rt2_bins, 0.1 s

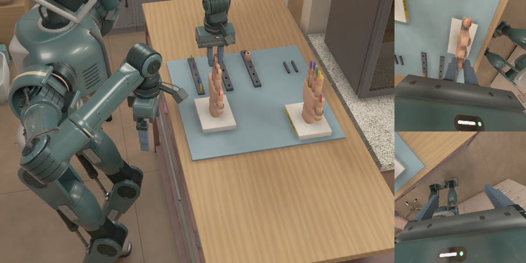R 353 -298 1219, 0 0 -100, 0 -100 0, 110. L 458 129 1106, 1 0 -100, -94 -34 -1, 18. Base. Camera 619 -1283 2215, -11 70 -70, 99 15 0

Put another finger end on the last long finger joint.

0 128 128 128 128 128 128 0 128 128 128 128 128 128 255 128 128 128
